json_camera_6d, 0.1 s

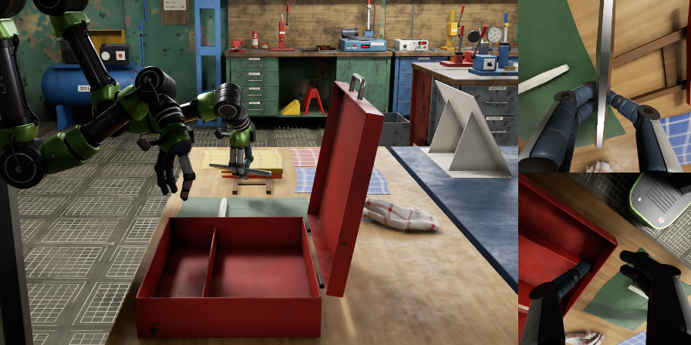R -183 39 1359, 0 97 26, -63 -20 75, 43, tips 0 -30 145, 12 30 147, -12 30 147. L -48 6 1768, 0 96 27, 47 -24 85, 0, tips 0 3 141, 12 -1 144, -12 0 144. Base. Camera 545, 0 -96 -27
{"right": {"position": [-0.183, 0.039, 1.359], "rotation": [-0.779, 0.166, -0.605, -0.628, -0.202, 0.752], "gripper": 0.043, "thumb": [0.000, -0.030, 0.145], "index": [0.012, 0.030, 0.147], "middle": [-0.012, 0.030, 0.147]}, "left": {"position": [-0.048, 0.006, 1.768], "rotation": [-0.883, -0.125, 0.453, 0.470, -0.238, 0.850], "gripper": 0.000, "thumb": [0.000, 0.003, 0.141], "index": [0.012, -0.001, 0.144], "middle": [-0.012, 0.000, 0.144]}, "base": [0.000, 0.000, 0.000]}

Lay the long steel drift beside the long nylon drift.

{"right": {"position": [-0.184, 0.039, 1.359], "rotation": [-0.779, 0.166, -0.605, -0.628, -0.202, 0.752], "gripper": 0.043, "thumb": [0.000, -0.031, 0.145], "index": [0.012, 0.029, 0.146], "middle": [-0.012, 0.029, 0.146]}, "left": {"position": [-0.058, 0.010, 1.750], "rotation": [-0.814, -0.156, 0.560, 0.581, -0.219, 0.784], "gripper": 0.000, "thumb": [0.000, -0.012, 0.132], "index": [0.012, 0.013, 0.136], "middle": [-0.012, 0.014, 0.136]}, "base": [0.000, 0.000, 0.000]}
